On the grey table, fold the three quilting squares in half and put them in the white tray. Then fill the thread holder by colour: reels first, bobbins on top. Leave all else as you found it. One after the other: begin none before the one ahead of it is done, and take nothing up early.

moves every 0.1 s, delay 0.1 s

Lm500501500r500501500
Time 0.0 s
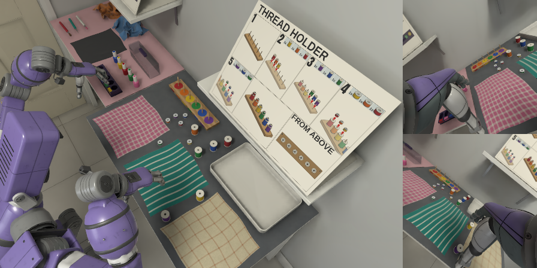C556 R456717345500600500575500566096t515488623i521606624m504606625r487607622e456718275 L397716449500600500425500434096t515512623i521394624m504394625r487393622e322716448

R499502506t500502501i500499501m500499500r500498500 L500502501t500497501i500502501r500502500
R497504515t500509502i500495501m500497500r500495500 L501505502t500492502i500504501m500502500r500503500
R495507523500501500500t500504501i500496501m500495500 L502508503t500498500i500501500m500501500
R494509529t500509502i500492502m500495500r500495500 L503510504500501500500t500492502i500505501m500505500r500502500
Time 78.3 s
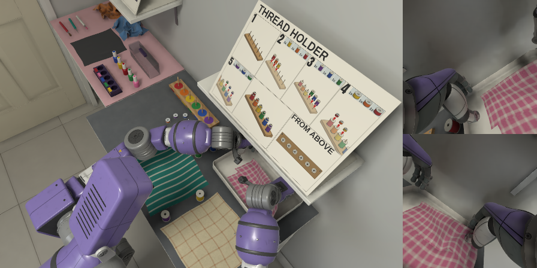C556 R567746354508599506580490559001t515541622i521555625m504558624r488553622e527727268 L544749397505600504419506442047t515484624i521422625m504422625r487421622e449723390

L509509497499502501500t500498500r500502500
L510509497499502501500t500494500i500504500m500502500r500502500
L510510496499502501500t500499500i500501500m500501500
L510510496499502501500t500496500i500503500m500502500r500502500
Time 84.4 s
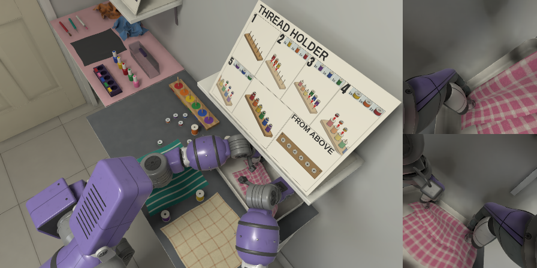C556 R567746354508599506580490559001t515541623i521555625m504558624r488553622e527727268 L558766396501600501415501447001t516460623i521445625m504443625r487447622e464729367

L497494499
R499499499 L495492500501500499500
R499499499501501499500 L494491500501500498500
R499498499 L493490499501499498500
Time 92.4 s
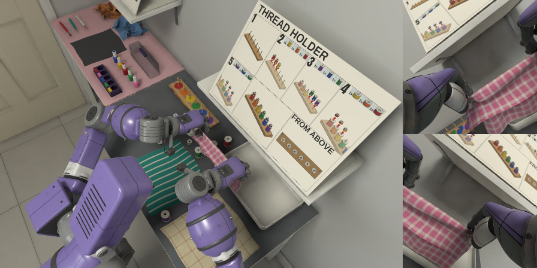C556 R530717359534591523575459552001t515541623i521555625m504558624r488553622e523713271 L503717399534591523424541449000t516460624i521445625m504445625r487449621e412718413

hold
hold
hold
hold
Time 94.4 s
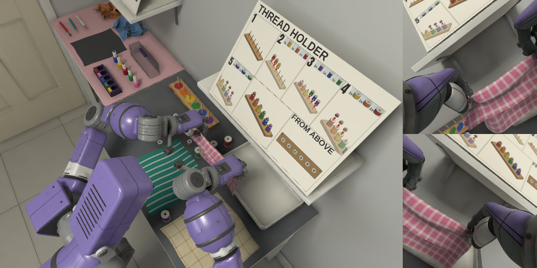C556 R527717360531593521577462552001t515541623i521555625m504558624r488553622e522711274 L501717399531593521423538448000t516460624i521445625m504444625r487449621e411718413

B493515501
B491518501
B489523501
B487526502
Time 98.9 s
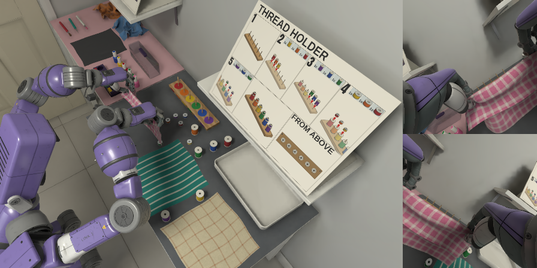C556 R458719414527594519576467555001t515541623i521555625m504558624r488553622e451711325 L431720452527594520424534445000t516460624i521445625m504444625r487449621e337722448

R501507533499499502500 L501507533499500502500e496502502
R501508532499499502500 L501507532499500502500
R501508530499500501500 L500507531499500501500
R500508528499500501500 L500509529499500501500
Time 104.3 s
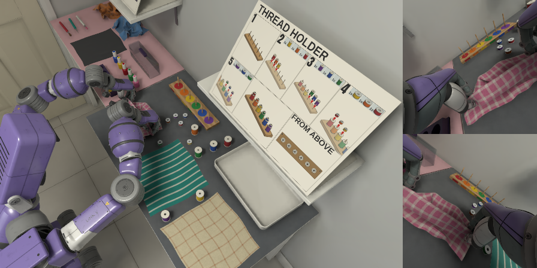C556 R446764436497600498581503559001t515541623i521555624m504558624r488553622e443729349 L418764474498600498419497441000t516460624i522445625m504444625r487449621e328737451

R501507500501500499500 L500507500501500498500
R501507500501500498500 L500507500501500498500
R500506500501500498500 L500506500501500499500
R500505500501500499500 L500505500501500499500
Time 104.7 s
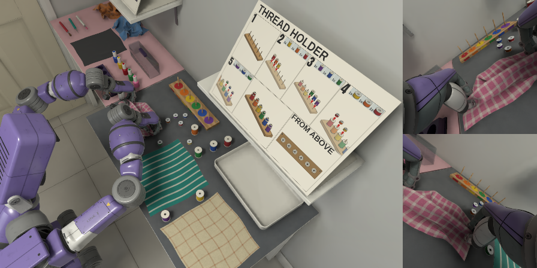C556 R446766436499600500581501559001t515541623i521555624m504558624r488553622e443730348 L418766474500600499419499441000t516460624i522445625m504445625r487450621e327739452

R500504500 L500504500501500499500
Rm500499500
hold
hold
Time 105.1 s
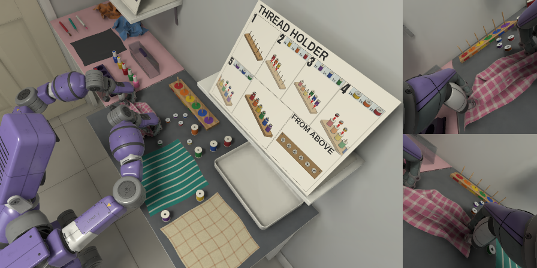C556 R446768436500600500581500559001t515541623i521555624m504558625r488553622e444731348 L418768474501600501419501441000t516460624i522445625m504445625r487450621e326740452

hold
R500501500500500499500 Lt500495498
R499501499 L499502500501500499500t500498499i499502499m501500500r500497500
R498501499501500499500t500501500i500499500r500502500 L498502499t500503500i499498500m500498500r500493500
R498501499501500499500t500496501i500503500m500502500r500506500 Lt499506501i500496501m500496501r500491500
R498502499t500493502i500505501m500503501r500508500 L498501499t499508501i500494500m500495500r500492500
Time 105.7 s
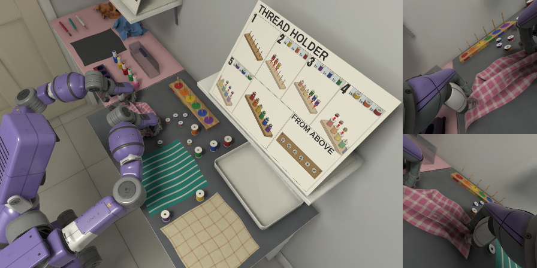C556 R446768436501600501581498559001t515540623i521555625m504557625r488553622e444731348 L418768474502600501419502441001t516460623i521444625m504444625r487447621e325740452

R498501498t500492502i500505501m500503501r500507500 L498501499t499508501i500495500m500497500
R498501498t499488502i500508501m500505501r500506500 L498501499t500510501i500492500m500496500r500495500
R498502498i500506501m500503500r500502500 L498501499i500495500r500497500
R498502498t499486501i500510500m500507500r500505500 L497501498t500512500i500495500m500494500r500495500
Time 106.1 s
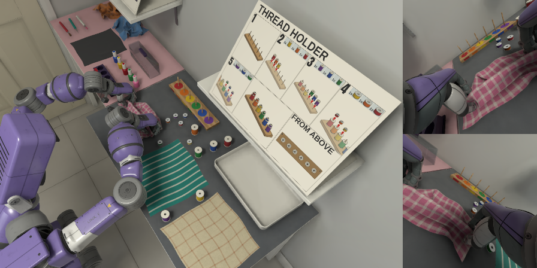C556 R445768435502600502581497559008t516537624i521559625m504560626r488561622e444731347 L417768474502600501419502441011t515466624i521439625m504439625r487439621e324740452

R498502498t500490501i500506500m500503500r500502500 L497501498t500511501i500498500m500497500
R497502498t500485500i500511500m500506500r500507500 L497501498t500514500i500496500m500494500r500494500
R496502497i501506500m500502500r500503500 L497501498
R496502497t500483500i501510500m500506500r500507500 L496501498t499514500i500494500m500493500r500494500
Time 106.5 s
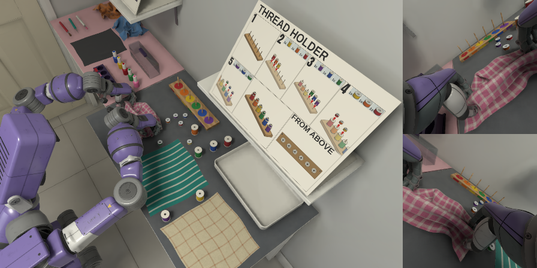C556 R444768434502600502581497559025t515528624i521569625m504567625r487566622e445731347 L416768473502600501419502441027t515475624i521433625m504433625r487432621e323740452

R497502498t499487500 L496501498
R496502498t499485500i500510500m500508500r500507500 L496501498t499513500i500494500m500494500r500494500
R496502497t499487500r500505500 L496501498
R496502497t499486500i500509500m500508500r500507500 L496501498t500512500i500494500m500494500r501493500
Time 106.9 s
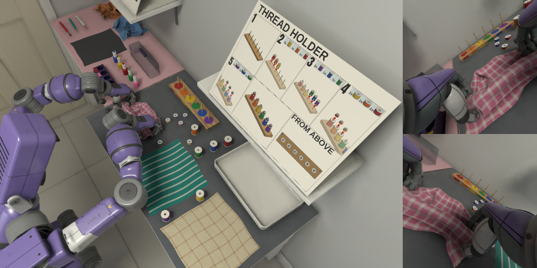C556 R443768433502600502581497559046t515515623i521578625m504573625r487574622e445731346 L415768472502600501419502441044t515485623i521426625m504426625r487426621e322740452

R496502497t499487500i500508500m500506500r500506500 L497501497t500510500i500495500m500495500
R496502497t499487499m500506499r500507500 L496501497t500511500i500493500m500493500r500493500
R496502497t499486499i499501500m500506500r500507500 L496502498
R496502497t499488499m500505500r500506500 L496502498t499510499i500494500m500494500r500494500
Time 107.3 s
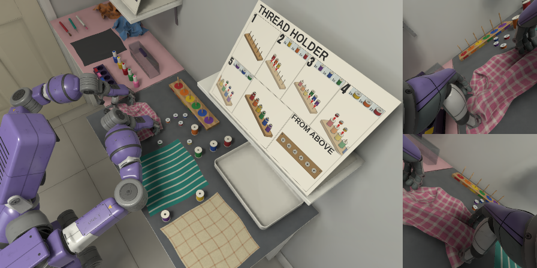C556 R442768432502600502581498559065t515506624i521589625m504582625r487582622e446731346 L413768471502600501419502441060t515494624i521419625m504419625r488418621e320740452

R496502497t499489499i500502500m500507500r500507500 L496502498t499510499i500495500m500495500r500495500
R496502497t499492499 L496502498t499511499i500494500m500494500r500494500
R496501497t499493499i500504500m500507500r500505500 L496501498
R497501497i500504500m500507500r500504500 L496501497t498509499i500494500m500494500r500494500
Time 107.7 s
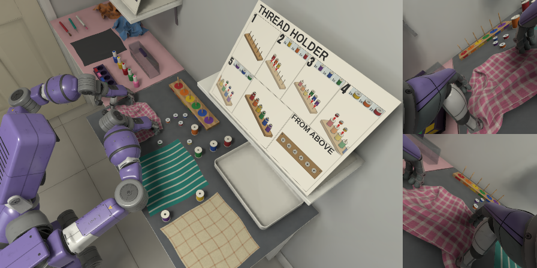C556 R440768431502600502581498559081t515494623i521591625m504589625r487590622e446731345 L412768470502600501419502441075t516502623i521412625m504412625r487411621e319741452

R497501497i500504500m500508500r500504500 L497501497t498506500
R497501498i500504500m500508500r500504500e500504501 L497501498t498506499i500494500m500494500r500495500
R497501498t498498500i500503500m500507500r500504500 L497501498t499503500r500496500
R497501498i500504500m500506500r500504500 L497501498t500503500i500495500m500495500r500495500
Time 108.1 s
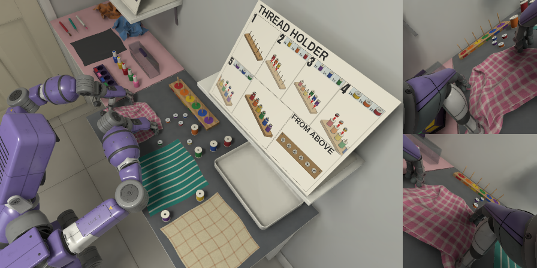C556 R439768430502600502581498559091t515491623i521596625m504598625r487596622e446732345 L410768469502600501419502441089t514510623i521405625m504406625r487405621e317741451

R497501498t499499501r500503500 L497501498t501501500m500495500
R497501498t499498500i500504500r500504500 L497501499t501503499i500496500m500495500r500496500
R497501498m500499500 L497501499i500497500r500496500
R498502498t500495498i500503500m500500501r500504500 L498501499t502504499i500497500m500497500r500496500
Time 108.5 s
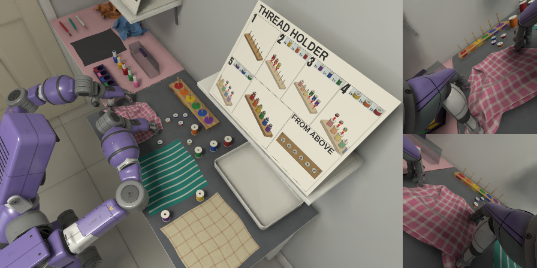C556 R438768429502600502581498559094t515493624i521601625m504604625r487600622e446732345 L409768468502600501419502441096t514510623i521400625m504399625r487400622e316741451

R498502498m500501500 L498500499t501501500r500498500
R498502498t500494498i500502500m500502500r500503500 L498500499t501500500i500498500m500497500r500498500
Rt500496499i499500500m500500499r500501500 L498500499t501499500m500498500
R498501499t500495499i500502500m500501500r500502500 L499500499m500498500r500498500
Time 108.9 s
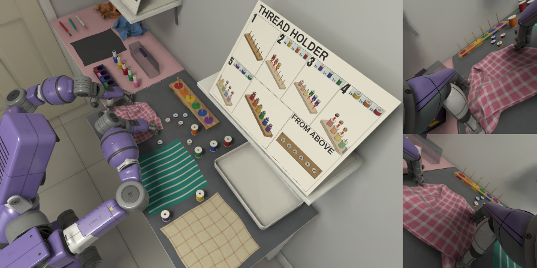C556 R437768429502600501581498559096t515491623i521604625m504605625r487605622e447732344 L408768468502600501419502441096t515513623i521396625m504396625r487396622e315741451

R498501499t500498499i500501500m500499500r501500500 Lt501499500
Rt500496498i500502499m500502500r500501500 L500500499i500497499r500499500
Rt500497499 Lt500499500
R499501500500500500500t501498499 Lt500499500
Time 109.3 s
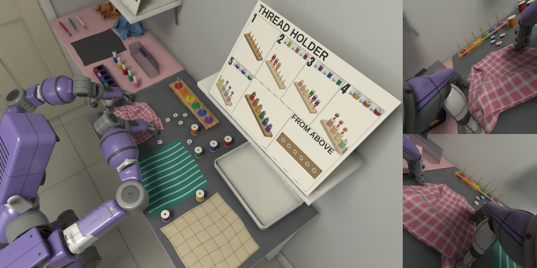C556 R436768428502600501581498559096t515489623i521604625m504605625r488606622e447732344 L408768467502600501419502441096t516512623i521396625m504394625r487394622e314741451

Rt501501500 Lt500499500
Rt501502500m500501500 Lt500497500
Rt501503501 Lt499500501
Rt501504501 Lt499502501
Rt501505501
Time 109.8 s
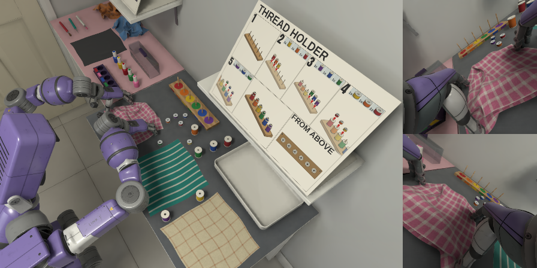C556 R436768428502600501581498559096t515489622i521606624m504606625r487607622e447732344 L408768467502600501419502441096t516510623i521394624m504394625r487393622e314741451

Rt501505501
Lt500501500
Rt500501500
hold
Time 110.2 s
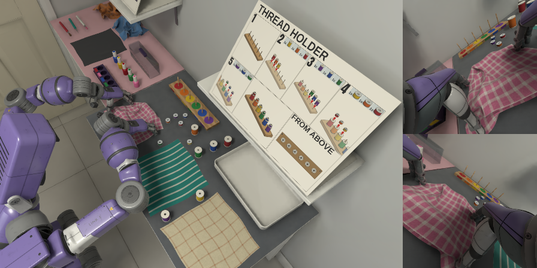C556 R436768428502600501581498559096t516491623i521606624m504606625r487607622e447732344 L408768467502600501419502441096t515512623i521394624m504394625r487393622e314741451

Rm500501501
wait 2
Rt500498501
Rt499496500 Lt501500500
hold
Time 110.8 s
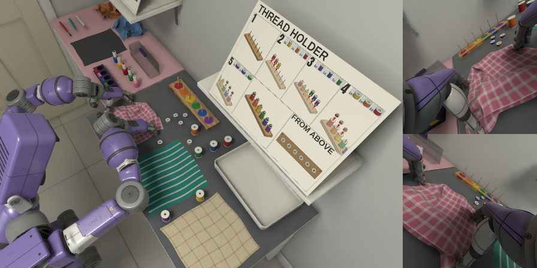C556 R436768428502600501581498559096t516492623i521606624m504606626r487607622e447732344 L408768467502600501419502441096t515513623i521394624m504394625r487393622e314741451

Rt499496499m500500499
Rt499496499 Lt500499500
hold
hold
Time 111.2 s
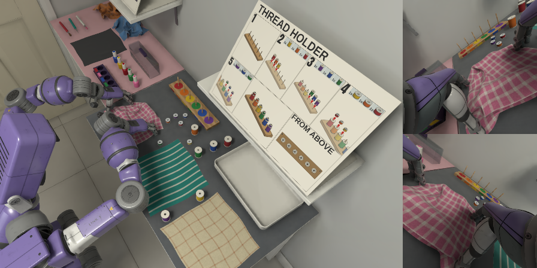C556 R436768428502600501581498559096t515489623i521606624m504607625r487607622e447732344 L408768467502600501419502441096t515513623i521394624m504394625r487393622e314741451

Lt501499500
Rt500498499
hold
Rt500499499
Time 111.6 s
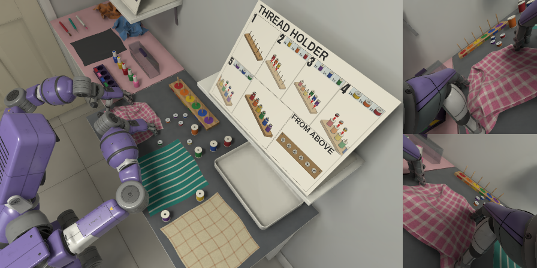C556 R436768428501600501581498559096t515488623i521606624m504607625r487607622e447732344 L408768467502600501419502441096t516512623i521394624m504394625r487393622e314741451

hold
Rt500500499m500499500 Lt499500500
Rt500501500
Rt500504501
Rt500505502
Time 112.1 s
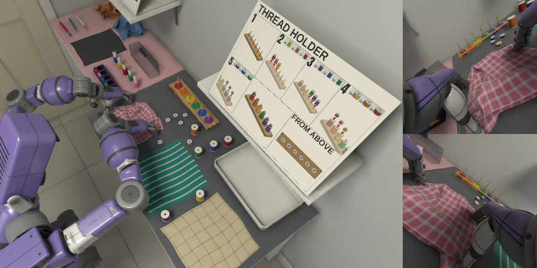C556 R436768428502600501581498559096t515489622i521606624m504607625r487607622e447732344 L408768467502600501419502441096t515512623i521394624m504394625r487393622e314741451

hold
hold
Rt500503500
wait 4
Rt501501500
Rt501501501
Rm500500501
hold
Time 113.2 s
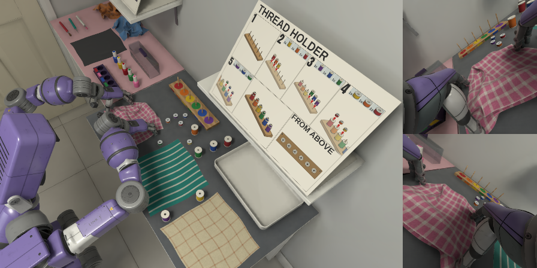C556 R436768428502600501581498559096t515491623i521606624m504606625r487607622e447732344 L408768467502600501419502441096t515512623i521394624m504394625r487393622e314741451

hold
hold
hold
hold
Rm500500499
hold
hold
hold
hold
hold
hold
hold
hold
hold
hold
hold
hold
hold
hold
Rt501500500
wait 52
Rt502500499
hold
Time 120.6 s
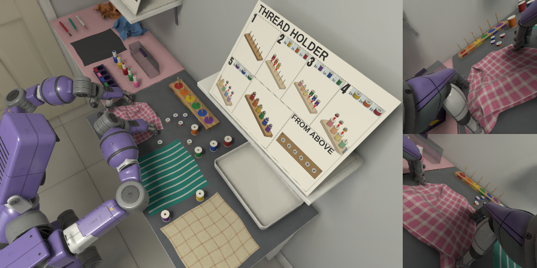C556 R436768428501600501581498559096t516492623i521606624m504606625r487607622e447732344 L408768467502600501419502441096t515512623i521394624m504394625r487393622e314741451

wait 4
Rm500500501
hold
hold
Rt499499501
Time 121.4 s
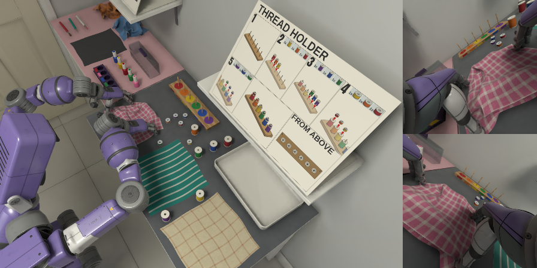C556 R436768428502600501581498559096t517491622i521606624m504606626r487607622e447732344 L408768467502600501419502441096t515512623i521394624m504394625r487393622e314741451

Rt498497501
hold
Rt498497499
hold
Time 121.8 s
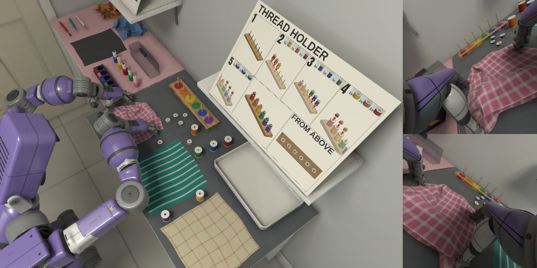C556 R436768428502600501581498559096t516491624i521606624m504606626r487607622e447732344 L408768467502600501419502441096t515512623i521394624m504394625r487393622e314741451

hold
R500500500t498497499 L500499500
R500497500t498498499m500500499 L500497500
R500494500t499499499 L500494500
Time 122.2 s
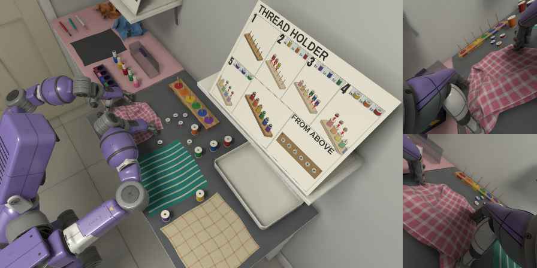C556 R436768428502600501581498559096t515489623i521606624m504607626r487607622e447732344 L408768467502600501419502441096t515512623i521394624m504394625r487393622e314741451

R500492500t500503501i500497501m500496499r500497500 L500492500t500498501i500502501m500502500r500502500
R500491500t501500501i500500501m500499500r501500500 L500491500t500500501i500501500m501500500r501500500
R501490500t501503502i500497502m500496501r500496500 L500490500t500498501i500502501m500502500r500502500
R501489500t500500501i500499500m500500501r500500499 L500489501t500499500m500501500r500501500
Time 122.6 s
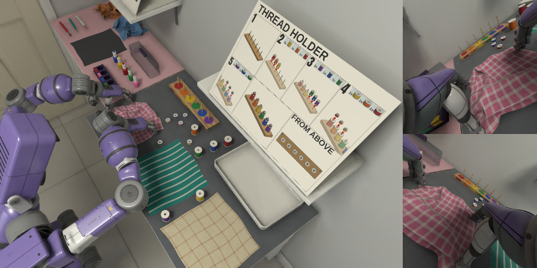C556 R436764428502600501581498559096t515489623i521605624m504604625r488605622e446730345 L408765467502600501419502441096t515512623i521396625m504395625r488394622e315740451

R502488499t500503501i500498501m500498500 L500488501i500502501
R502486499r500499500 L501487501500500499500t500498501m500502500r500502500e501492500
R503486499501500499500i500497501 L501486501t500497501m500501500r500501500
R503486499t500503500i500496500r500495500 L500485501501500499500t500495501i500504500m500505500r500505500
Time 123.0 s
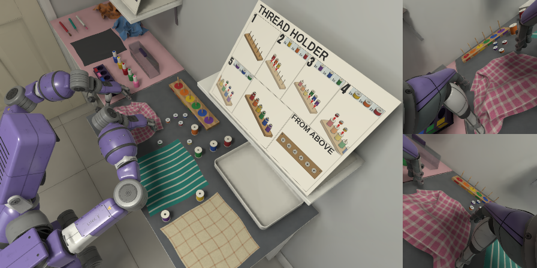C556 R437760428502600501581498559096t515492624i521603625m504602625r487604621e446728344 L408760468502600501419503441096t515510623i521397625m504396625r487396622e316738451

R503486499t500504501i500497501m500499500r500494500 L500486501t500495500i500504500m500505500r500505500
R503486499500500499500t500502500i500499500m500496500r500498500 L501487501t500496500i500504500m500505500r500505500
R503487500t500505499i500495499m500494500r500495500 L501487501t500496500i500504500m500505500r500505500
R503488500t500509499i500491499m500489500r500495500 L501488501500500499500t500492500i500504500m500505500r500505500
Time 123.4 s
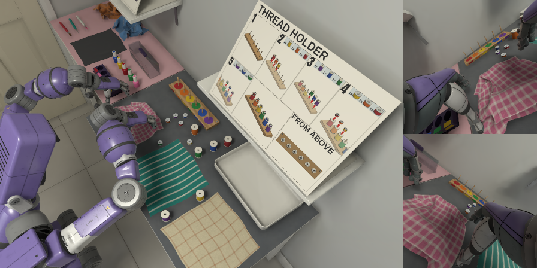C556 R438754427503600502581496559090t515495625i521599626m504601625r487598621e446724344 L408754468503600502419504441088t515505624i521402626m504402625r488402622e317735451

R503489499501500500500t500502500i500501500m500498500 L501490501t500499500i500505500m500506500r500506500
R502492499501500499500t500501500i501500500m500499500r500499500 L501491501501500499500t500509499i500508500m500509500r500509500
R502494499t500505500i500495500m500496500r500495500 L501493501i500509500m500505500r500505500
R501496500t500504500i500490500m500495500 L500496501i500504500m500505500r500505500
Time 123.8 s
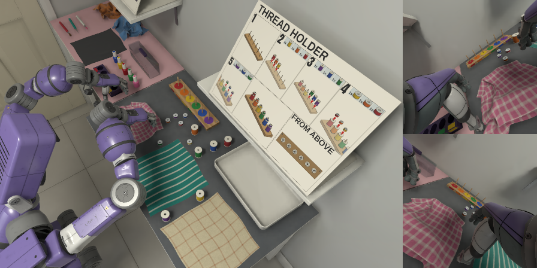C556 R440749427504600503581495559078t515501625i521594626m504594625r488593621e445722343 L409749469504600503419505441079t515506625i521411626m504411625r488411622e318734451

Rt500504500i500496500m500495500r500495500 Lt500499500i500499500m500501500r500503500
Rt500504500i500496500m500495500r500495500 Lt500493502i500500499m500501500
Rt500504500m500495500 Lt500497500i500502500m500502500
Rt500502500i500500499m500499500 Lt500493500
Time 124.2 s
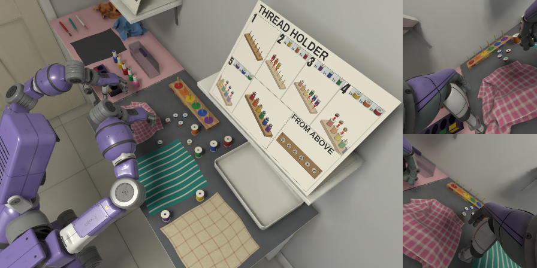C556 R440748427504600503581495559064t515507624i521586626m504587625r488586621e445721343 L409748469504600503419505441076t515504625i521414625m504414625r488415622e319733451

Ri500500499m500499500 Lt500492499
Rt500502500i500499500m500499500 Lt500491499i500501500
Rt500507500i500496501m500497500 Lt500497500
Rt500501500i500499500m500499500 Lt500498501i500503500m500502500
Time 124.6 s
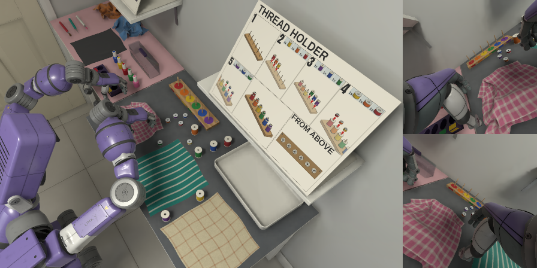C556 R440748427504600503581495559061t515509624i521585625m504585625r488585621e445721343 L409748469504600503419505441064t515495624i521416626m504415625r488415622e319733451

R499501500t500501500i500499500r500498500 Lt500496500i500499500m499500500
R497503499500502500500m500499500 L499502499500501500500i500501500m500501500
R495506497500503501500i500499500m500499500r500497500 L499505499500502501500t500493500i500503500m500501500
R493508497500503501500t500505500i500497500m500498500 L498507499499503501500t500499500i500499500m500499500
